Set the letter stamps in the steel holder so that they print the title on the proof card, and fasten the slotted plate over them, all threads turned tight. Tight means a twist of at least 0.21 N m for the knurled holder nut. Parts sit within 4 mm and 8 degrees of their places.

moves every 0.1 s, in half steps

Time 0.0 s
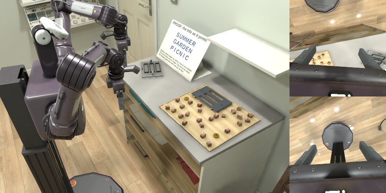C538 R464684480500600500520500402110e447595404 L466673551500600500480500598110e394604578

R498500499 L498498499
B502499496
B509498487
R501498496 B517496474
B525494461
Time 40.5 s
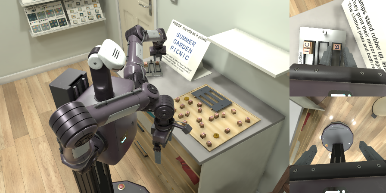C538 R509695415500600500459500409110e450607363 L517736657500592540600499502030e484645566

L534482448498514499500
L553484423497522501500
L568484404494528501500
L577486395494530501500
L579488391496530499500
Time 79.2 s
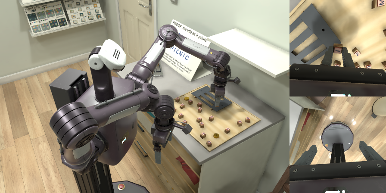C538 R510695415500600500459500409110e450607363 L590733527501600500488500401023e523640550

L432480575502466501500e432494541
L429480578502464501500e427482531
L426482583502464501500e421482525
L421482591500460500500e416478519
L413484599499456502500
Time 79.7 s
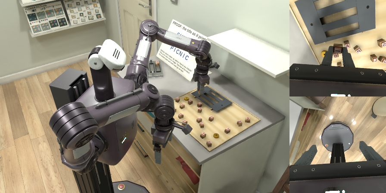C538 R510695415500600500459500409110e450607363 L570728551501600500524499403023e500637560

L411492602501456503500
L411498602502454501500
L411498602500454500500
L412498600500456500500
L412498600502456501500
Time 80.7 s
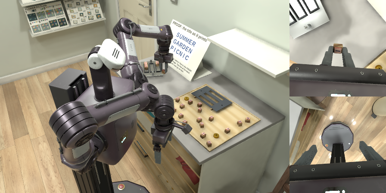C538 R509695415500600500459500409110e451607363 L521729609500600499591499458023e470633559

L412512600500456500500e496530517
L413512599500456500500
L417512594502458501500
L426510587502460501500
L443508565502470501500
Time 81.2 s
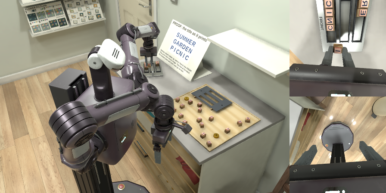C538 R509695415500600500459500409110e451607363 L501732633501600499600499494023e473642564

L461508544502480501500
L480506523503490499500
L491500506
L496498499
L498498499500500500500
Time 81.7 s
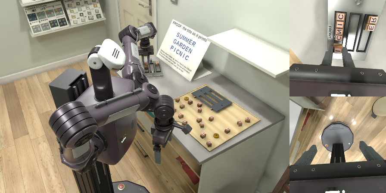C538 R509695415500600500459500409110e450607363 L496734640501600500600499503023e475645566

hold
hold
L499504497
L499510497
L498518499
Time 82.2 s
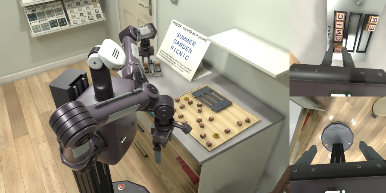C538 R509695415500600500459500409110e450607363 L496735640501600500600499503023e475646567

L498526499
L498528499
L498524499
L498518499
L498514499
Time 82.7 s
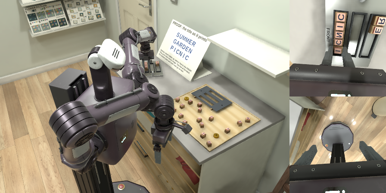C538 R509695415500600500459500409110e450607363 L496742640500600500600500503023e475650568

L500510500500500500500
L499508502
hold
L498500499500500500500
hold
hold
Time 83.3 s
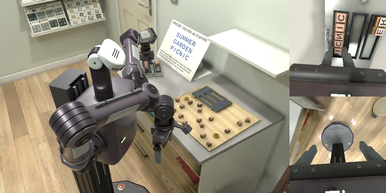C538 R509695415500600500459500409110e451607363 L496744640500600500600500503023e476651568

L498500499500500500510
L498500499500500500507
hold
L498500499
L498492499
L497480498
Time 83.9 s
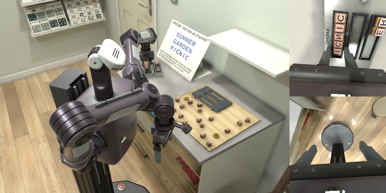C538 R510695415500600500459500409110e450607363 L496744641500600500600500503032e476651568

L499468494
L503464492500498500500
L513470480500494500500
L530478462500486500500
L548482438498478499500
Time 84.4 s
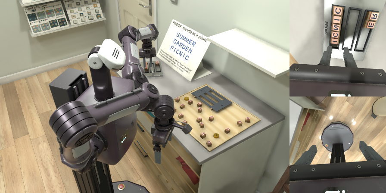C538 R509695415500600500459500409110e451607363 L500736636500600500600500509030e474645566

L567486417498472499500
L580486404500468500500
L583484399500466500500
L584486398498466499500e493494496
L586490399498466499500e511490498
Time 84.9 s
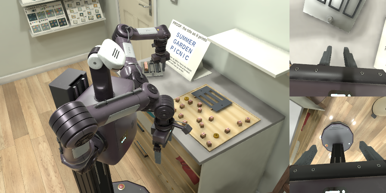C538 R509695415500600500459500409110e451607363 L522732610500600500592500538030e467642563

L584494398500466500500e523492501
L584496398500464500500e534494503
L584498398498464499500e544496505
L584498398498466499500e555494503
L584498398498466499500e566490498
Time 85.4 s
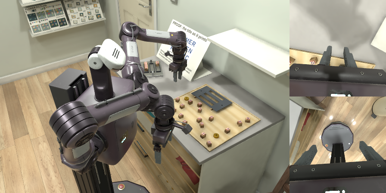C538 R510695415500600500459500409110e451607363 L544731584500600500577500564030e477640564

L584498398498464499500e572498500
L584498398498464499500e578504498
L585498400498464499500e586500490
L582498401500466500500e589498482
L578498403501468498500e589516485
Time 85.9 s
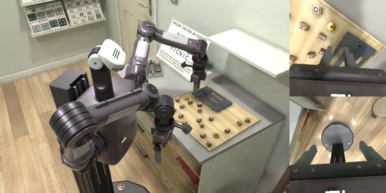C538 R510695415500600500459500409110e450607363 L570731553500600500548500588030e500639561

L574498410499470497500e584534488
L565500423498472499500e575534485
L558500430498476499500e569510469
L558500430499476497500e567488453
L561504425499476497500
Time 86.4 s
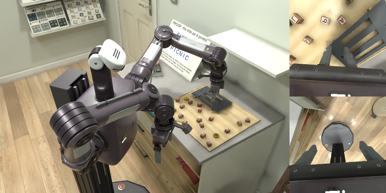C538 R510696415500600500459500409110e450607363 L587732533500600500526500597030e520643553

L563510422498476499500
L572512413500472500500
L580514404501468498500
L577516405499470497500
L567514417498474499500
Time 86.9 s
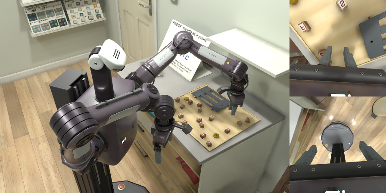C538 R510696415500600500459500409110e450607363 L608736509500600501498499600030e541642530

L547512440498482499500
L526508464499490497500
L511502483499494497500
hold
hold
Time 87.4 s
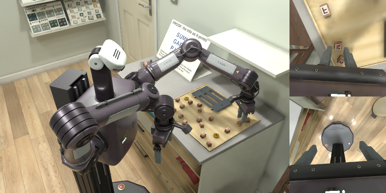C538 R509695415500600500459500409110e450607363 L617739498500600500485500599030e547645520

hold
L500504500
L499512502501502498500
L499516502
L497518501498502499500
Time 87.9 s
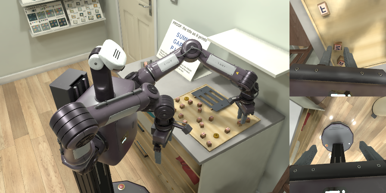C538 R510695415500600500459500409110e450607363 L618741498501600501485500599030e548646520

L498518499
L498514499
L497506498
hold
hold
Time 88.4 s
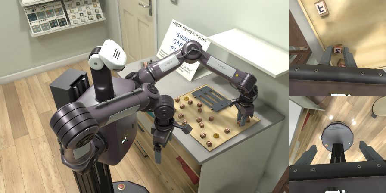C538 R510695415500600500459500409110e450607363 L618745498501600500486500599030e548648520

L497496501500500500487
hold
L498498499
hold
hold
hold
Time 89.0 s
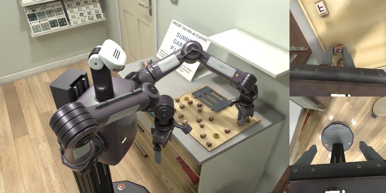C538 R510695415500600500459500409110e450607363 L618745498501600500486500599023e548648520

L496484499500500500492
L496470499
L496462502
L490460508500502500500
L478468526500508500500
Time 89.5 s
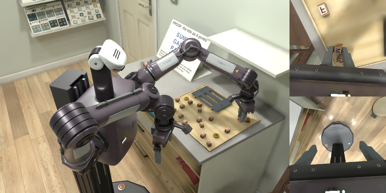C538 R510695415500600500459500409110e450607363 L617737499501600499487501599023e546644521

L464478551502516501500
L447482577500524500500
L433484597500530500500
L425486606500534500500
L424484608502534501500
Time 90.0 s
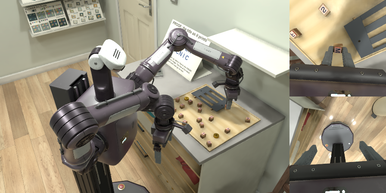C538 R509695415500600500459500409110e450607363 L602733521501600499511501599023e532641542

L426488602502532501500e429506568
L429490597502532501500e431494550
L428492601502534501500e431482536
L424496608503534499500e427476526
L422498611503534499500
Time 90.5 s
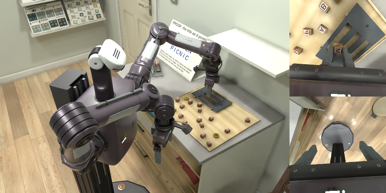C538 R510696415500600500459500409110e450607363 L583731550501600499543500590023e510639557

L422496611502534501500
L422498611502534501500
L423498612502536501500
L423498610502536501500
L423498610503534499500
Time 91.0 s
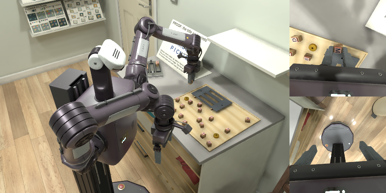C538 R509695415500600500459500409110e450607363 L562731581500600499571500571023e495631558

L423498610501534498500
L423498610500536500500
L423498610502536501500
L425500611503536499500
L426502609501536498500
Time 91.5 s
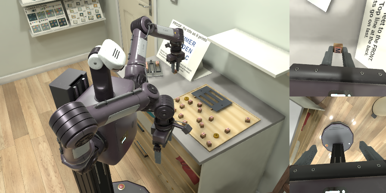C538 R510695415500600500459500409110e450607363 L541732613501600500590500543023e492631558

L424502608500534500500
L423502610502534501500
L425504606503534499500
L435504591503530499500
L447504573503524499500
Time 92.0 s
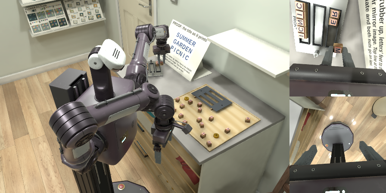C538 R509695415500600500459500409110e450607363 L521733642500600499599500512023e496643564

L466502547501516498500
L483500522500508500500
L493498507
L497498501
hold
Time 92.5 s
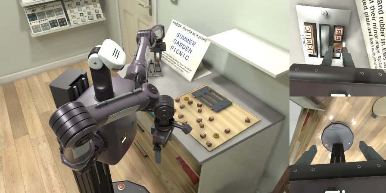C538 R510695415500600500459500409110e450607363 L517733650500600500600500503023e497651567

hold
hold
L497504498
L498510496
L498518496
L497526498
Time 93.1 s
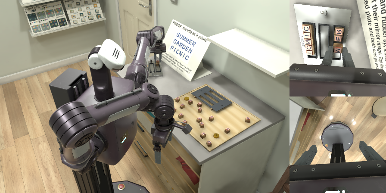C538 R509695415500600500459500409110e450607363 L517736649500600500600500504023e497652567

L497528498501502498500
L498524499
L498518499
L498514499
L498510499
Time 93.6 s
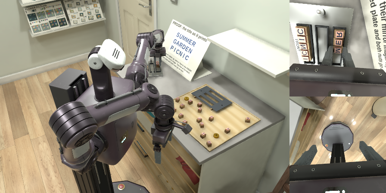C538 R509695415500600500459500409110e450607363 L516743649501600500600499503023e497655568

L497506501
hold
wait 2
L498502499500500500510
L499502497500500500507
hold
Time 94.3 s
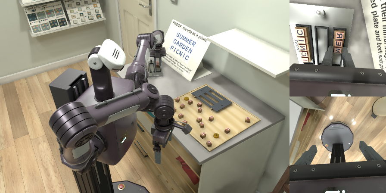C538 R509695415500600500459500409110e450607363 L516743650501600500600499503023e497656568

hold
hold
L498500499
L498490499
L497478498
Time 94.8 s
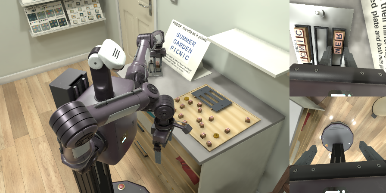C538 R510695415500600500459500409110e450607363 L517743650501600500600499503030e497656568

L496468495
L499464490500498500500
L507468476500494500500
L516478453500488500500
L530484426500482500500
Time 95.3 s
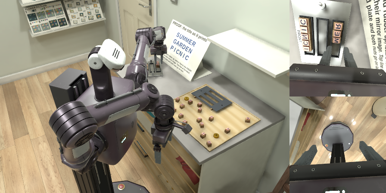C538 R509695415500600500459500409110e450607363 L519736644500600500600500508030e496646565

L542484400500478500500
L547484385498474499500
L550484377498472499500
L553486377498472499500
L552490378498472499500
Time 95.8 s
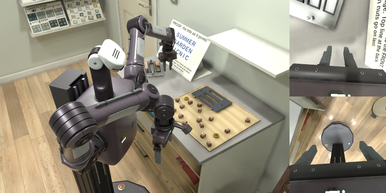C538 R509695415500600500459500409110e450607363 L532732613501600501595499532030e487628556

L552494378497472501500
L553496377497470501500
L553498377500470500500
L551500375498472499500
L551502375498472499500
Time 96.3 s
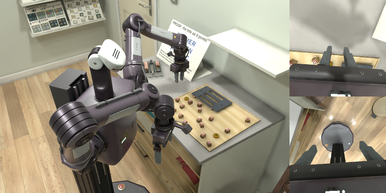C538 R510695415500600500459500409110e450607363 L547731579501600501582499557030e482626555

L552508378498472499500e532518514
L552512378497472501500
L552516378497472501500
L550516380500472500500
L547516385500474500500
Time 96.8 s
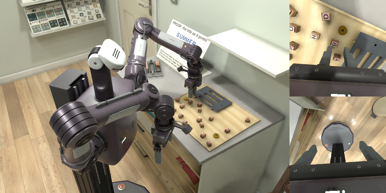C538 R510696415500600500459500409110e451607363 L561735548500600500566500575030e495635560

L541516402498478499500
L530516426498482499500
L516512453498488499500
L507504478
hold
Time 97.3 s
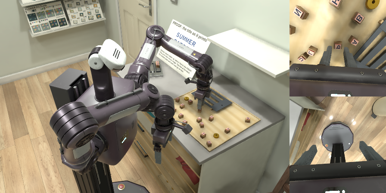C538 R510695415500600500459500409110e450607363 L570739527500600500552500585030e508645561

L497498498500500500500
hold
hold
hold
L497504501500496500500
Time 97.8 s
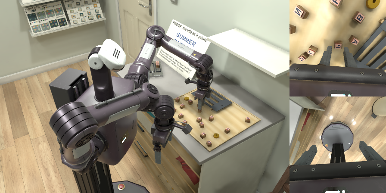C538 R510695415500600500459500409110e450607363 L570739527500600500552500585030e508645561

L499512502500492500500
L499518502500494500500
L497520501501496498500
L497518501
L497512498
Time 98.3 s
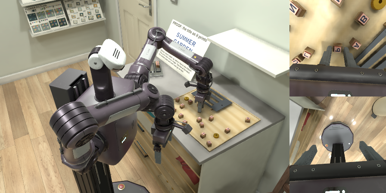C538 R510695415500600500459500409110e450607363 L570744527501600500548499588030e510648562

L496506499
hold
hold
L498498499500500500487
hold
hold
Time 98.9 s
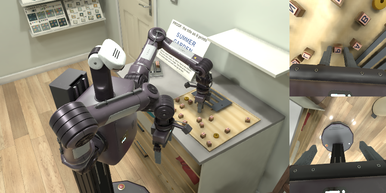C538 R509695415500600500459500409110e450607363 L570745527501600500548500588030e510648562

hold
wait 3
L497498501500500500492
hold
hold
L498484499e501490496
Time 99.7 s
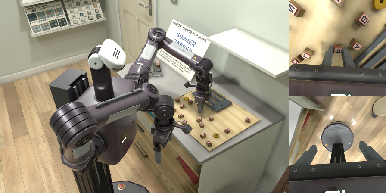C538 R510695415500600500459500409110e450607363 L570745527501600500548500588023e510648562

L496470499
L494462501500502500500
L490458508
L478464526500508500500
L464472548500514500500
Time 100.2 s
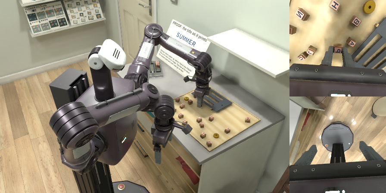C538 R510695415500600500459500409110e450607363 L569737529501600500550499587023e504641561

L446476575500520500500
L433476595500526500500
L425476604500528500500
L421478609500530500500e416470483
L421480609502530501500e418500497
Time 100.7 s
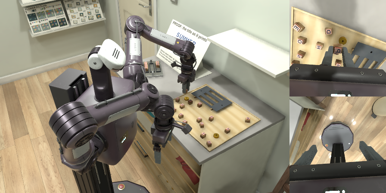C538 R509695415500600500459500409110e450607363 L552730553501600500568500573023e480630558

L423484610502530501500e426520506
L423492610502530501500e442514500
L421498609502530501500e460496488
L422498607502532501500
L422498607502532501500
